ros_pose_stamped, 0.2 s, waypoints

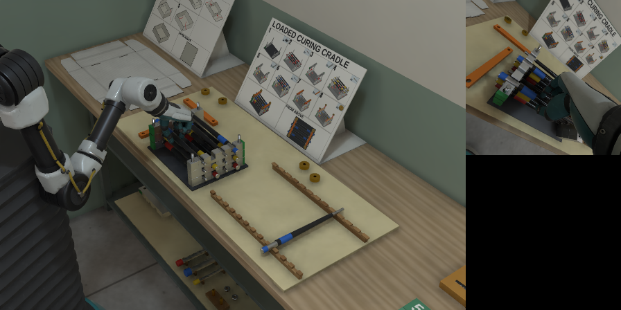R 442 -288 88, 0 0 -100, 92 -40 0, 8, tips 15 30 124, 16 63 126, 7 44 67, -10 42 60, -22 40 54. Base. Camera -793 -1185 1138, 70 40 -59, 50 -87 0
pose: {position: {x: 0.4419, y: -0.2884, z: 0.0876}, orientation: {x: -0.836, y: -0.549, z: -0.002, w: 0.001}}
gripper: {position: 0.0080}
thumb: {thumb_x: 0.0152, thumb_y: 0.0304, thumb_z: 0.1244}
index: {index_x: 0.0156, index_y: 0.0631, index_z: 0.1256}
middle: {middle_x: 0.0066, middle_y: 0.0438, middle_z: 0.0673}
ring: {ring_x: -0.0102, ring_y: 0.0421, ring_z: 0.0599}
little: {little_x: -0.0219, little_y: 0.0398, little_z: 0.0541}
base: {forward: 0.0000, left: 0.0000, turn_left: 0.000}

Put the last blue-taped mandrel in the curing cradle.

pose: {position: {x: 0.4419, y: -0.2883, z: 0.0877}, orientation: {x: -0.836, y: -0.549, z: -0.002, w: 0.001}}
gripper: {position: 0.0074}
thumb: {thumb_x: 0.0151, thumb_y: 0.0306, thumb_z: 0.1243}
index: {index_x: 0.0155, index_y: 0.0626, index_z: 0.1255}
middle: {middle_x: 0.0066, middle_y: 0.0435, middle_z: 0.0720}
ring: {ring_x: -0.0102, ring_y: 0.0404, ring_z: 0.0644}
little: {little_x: -0.0213, little_y: 0.0397, little_z: 0.0585}
base: {forward: 0.0000, left: 0.0001, turn_left: 0.000}
